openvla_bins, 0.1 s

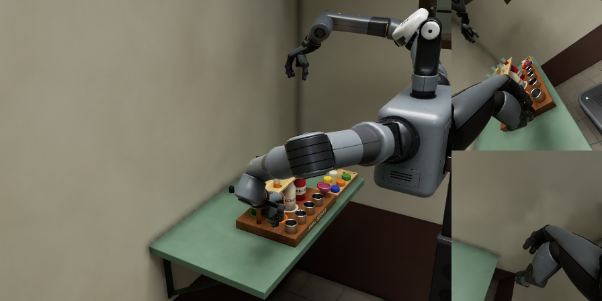R 286 -301 1973, 5 91 41, -65 -28 71, 50, tips 16 13 124, 27 80 125, 6 80 124, -13 40 66. L 155 218 1538, 14 83 54, -45 54 -71, 11, tips 15 -33 122, 25 -61 125, 6 -60 124, -14 -43 57. Base. Camera 960, -5 -91 -41

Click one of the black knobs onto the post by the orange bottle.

128 128 128 128 128 128 133 128 128 128 128 128 128 128 128 128 128 128 128 124 111 130 128 128 128 0 128 128 128 128 128 128 128 128 128 128 128 128 128 128 128
